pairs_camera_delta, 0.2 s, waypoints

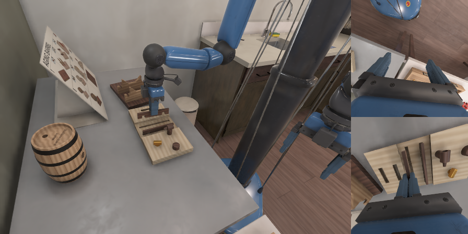R -88 -24 717, -9 78 62, 40 60 -70, 6. L 343 114 476, -18 81 56, 66 52 -54, 94. Base. Camera 515, 9 -77 -63

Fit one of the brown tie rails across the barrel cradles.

R: position x=-14 y=-31 z=-8 rotation rx=-1.7 ry=+5.1 rz=+4.7 grip=-6 | L: position x=+0 y=+0 z=+0
